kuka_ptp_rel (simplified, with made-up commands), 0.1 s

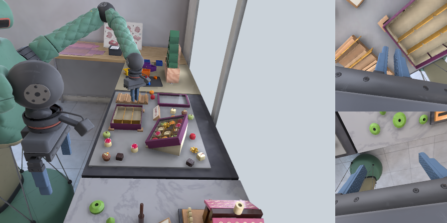R joints 10 110 5 116 114 -94 26, 545 -563 1052, 0 0 -100, 0 -100 0, 110. L joints 126 35 -124 116 -68 68 16, 674 102 899, 0 -1 -100, -78 -63 0, 14. Torso joints 477. Base. Camera 745 -923 1428, 10 86 -50, 99 -6 9

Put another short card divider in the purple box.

R: PTP_REL {A1 0.02, A2 -0.09, A3 -0.11, A4 0.05, A5 -0.11, A6 0.05, A7 0.02}
L: PTP_REL {A1 -0.70, A2 2.68, A3 0.15, A4 -0.04, A5 -1.14, A6 1.25, A7 -10.34}
SET_torso({t1 1.3})
